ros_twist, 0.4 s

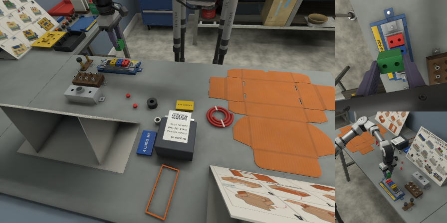R 524 -361 145, -1 1 -100, 100 -6 -1, 39. Base. Camera 1146 6 524, -57 -16 -81, -18 98 -7

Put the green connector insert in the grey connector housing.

twist: {linear: {x: 0.026, y: -0.162, z: -0.093}, angular: {x: 0.00, y: 0.00, z: 0.07}}
gripper: {position: 0.001}
cmd_vel: {linear: {x: 0.000, y: 0.000}, angular: {z: 0.000}}
